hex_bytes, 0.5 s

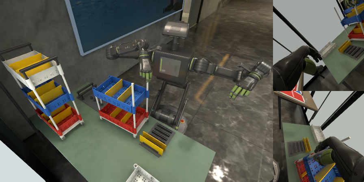R 59 570 794, 1 100 -1, 13 -1 -99, 8, tips 18 34 124, 24 55 125, 6 59 124, -10 43 56, -22 42 51. L 550 601 642, -32 92 -23, 75 39 53, 16, tips 15 -31 124, 24 -63 126, 6 -62 125, -10 -41 66, -21 -39 60. Base. Camera 1002, -2 64 76, 100 2 0

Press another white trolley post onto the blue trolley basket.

7F880E43E7F48107FBBC47E57CE7FD80187180B80D84080E8067D185D8087D88617FE7F9806800800800D41800800800800800800800800800800800800800800800800800800
